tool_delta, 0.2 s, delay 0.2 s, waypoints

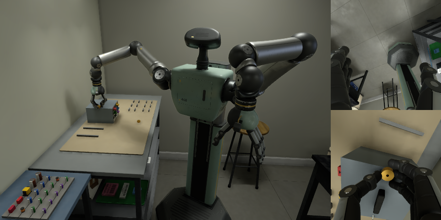R -458 569 1430, 1 100 0, -95 0 -30, 18, tips 0 -16 144, 23 13 145, 0 20 147, -23 12 145. L 245 388 609, 0 100 0, -83 0 55, 126, tips 0 76 145, 23 -74 147, 0 -74 147, -23 -74 147. Base. Camera 718, 1 39 92, 100 -2 0

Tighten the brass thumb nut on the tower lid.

R500500500500500570485t500504498i500500500m500490498r500501501 L500500500500500500500 B500500500
